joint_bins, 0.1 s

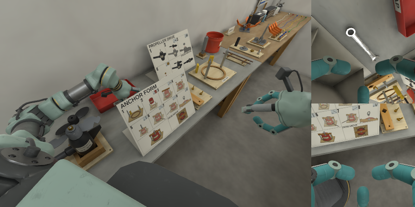R joints 77 51 -60 129 -124 89 -65, 464 -120 359, 35 50 -79, 48 -82 -31, 28, tips 0 -22 133, 20 11 132, -19 11 132. L joints 27 57 -25 110 -154 95 68, 515 374 160, 45 -9 -89, 39 91 11, 40, tips 0 28 132, 24 -14 132, -24 -14 132. Torso joints 485. Base. Head 25 48. Camera 96 34 699, 60 28 -75, 42 -91 0

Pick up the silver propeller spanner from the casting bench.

128 128 128 128 128 128 128 51 128 128 128 128 128 128 128 128 128 129 128 121 121 132 120 130 72 128 128 128 128 128 128 128 128 128 128 128 128 128 128 128
